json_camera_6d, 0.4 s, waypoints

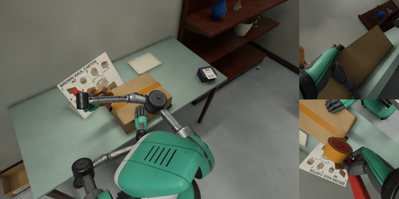R -322 -16 963, -42 -47 77, 29 74 61, 0, tips 35 45 119, 23 59 125, 3 50 124, -12 49 119, -27 52 108. L -40 123 1194, -3 -18 98, 1 98 18, 96, tips 15 36 106, 21 -130 107, 4 -131 108, -13 -131 104, -31 -125 83. Base. Camera 1104, 1 -60 -80
{"right": {"position": [-0.322, -0.016, 0.963], "rotation": [0.860, -0.479, 0.174, 0.288, 0.739, 0.609], "gripper": 0.000, "thumb": [0.035, 0.045, 0.119], "index": [0.023, 0.059, 0.125], "middle": [0.003, 0.050, 0.124], "ring": [-0.012, 0.049, 0.119], "little": [-0.027, 0.052, 0.108]}, "left": {"position": [-0.040, 0.123, 1.194], "rotation": [0.999, -0.011, 0.030, 0.005, 0.984, 0.179], "gripper": 0.096, "thumb": [0.015, 0.036, 0.106], "index": [0.021, -0.130, 0.107], "middle": [0.004, -0.131, 0.108], "ring": [-0.013, -0.131, 0.104], "little": [-0.031, -0.125, 0.083]}, "base": [0.000, 0.000, 0.000]}

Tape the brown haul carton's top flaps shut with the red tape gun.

{"right": {"position": [-0.262, -0.063, 0.981], "rotation": [0.944, -0.289, 0.159, 0.161, 0.824, 0.543], "gripper": 0.000, "thumb": [0.021, 0.069, 0.107], "index": [0.020, 0.038, 0.116], "middle": [0.004, 0.043, 0.120], "ring": [-0.012, 0.049, 0.119], "little": [-0.027, 0.052, 0.108]}, "left": {"position": [-0.041, 0.122, 1.192], "rotation": [1.000, -0.012, 0.020, 0.009, 0.988, 0.153], "gripper": 0.096, "thumb": [0.015, 0.036, 0.106], "index": [0.021, -0.121, 0.112], "middle": [0.004, -0.121, 0.113], "ring": [-0.013, -0.130, 0.105], "little": [-0.029, -0.124, 0.085]}, "base": [0.000, 0.000, 0.000]}
